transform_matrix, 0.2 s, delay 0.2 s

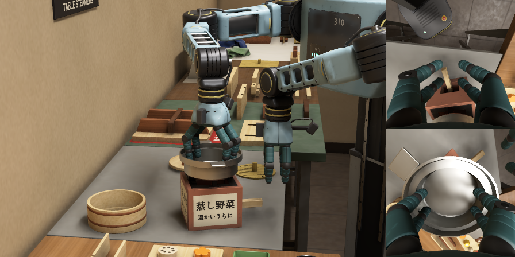R 469 21 1003, 0 0 -100, -51 86 0, 76, tips 18 -47 132, 19 46 132, -19 45 132, -19 -46 132. L 333 87 960, -1 -1 -100, 51 86 -1, 25, tips 19 21 131, 19 -21 131, -19 -21 131, -19 21 131. Base. Camera 1153 1245 1471, -44 -85 -27, -89 46 -1
right matrix: -0.862 -0.507 0.005 0.469 -0.507 0.862 0.005 0.021 -0.006 0.002 -1.000 1.003; gripper: 0.076; thumb: 0.018 -0.047 0.132; index: 0.019 0.046 0.132; middle: -0.019 0.045 0.132; ring: -0.019 -0.046 0.132
left matrix: -0.858 0.514 -0.006 0.333 0.514 0.858 -0.005 0.087 0.002 -0.008 -1.000 0.960; gripper: 0.025; thumb: 0.019 0.021 0.131; index: 0.019 -0.021 0.131; middle: -0.019 -0.021 0.131; ring: -0.019 0.021 0.131
base: 0.000 0.000 0.000

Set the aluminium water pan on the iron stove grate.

right matrix: -0.862 -0.507 0.005 0.468 -0.507 0.862 0.007 0.020 -0.008 0.004 -1.000 1.004; gripper: 0.111; thumb: 0.021 -0.082 0.120; index: 0.019 0.092 0.112; middle: -0.019 0.092 0.112; ring: -0.019 -0.092 0.112
left matrix: -0.858 0.514 -0.005 0.333 0.514 0.858 -0.005 0.088 0.002 -0.007 -1.000 0.960; gripper: 0.026; ring: -0.019 0.022 0.131
